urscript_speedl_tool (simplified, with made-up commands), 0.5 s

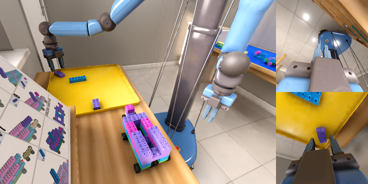R -469 413 805, 0 100 0, -51 0 -86, 52. L 305 378 403, 0 100 0, -73 0 69, 12. Base. Camera 472, 4 57 82, 100 -7 0

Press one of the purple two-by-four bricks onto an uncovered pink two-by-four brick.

right: speedl(in_tool([0.000, -0.002, 0.027, 0.00, 0.00, 0.00]), a=5)
right: rq_move(115)
left: speedl(in_tool([0.000, 0.000, 0.000, 0.00, 0.00, 0.00]), a=5)
left: rq_move(223)
set_base([0.000, 0.000, 0.000])
